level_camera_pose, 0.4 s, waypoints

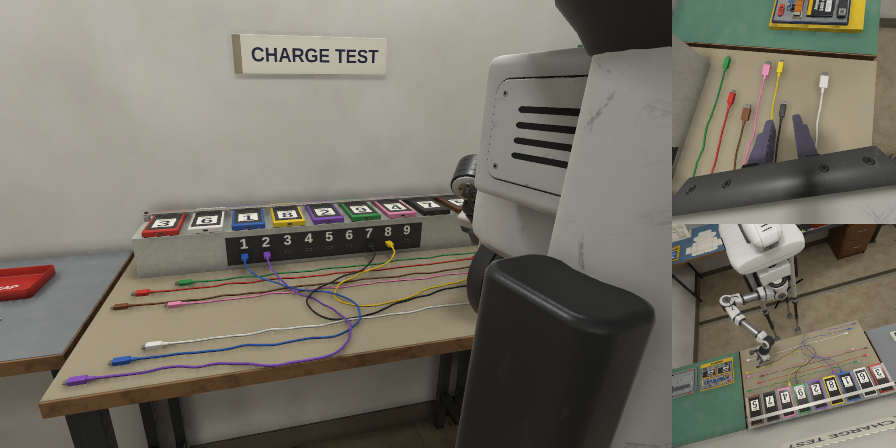R 351 330 742, 47 82 34, 57 0 -82, 25. Base. Camera 410, 0 33 94, 100 0 0
R588582435547582534557500418025 B500500500

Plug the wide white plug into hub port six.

R608588427556582515526500403025
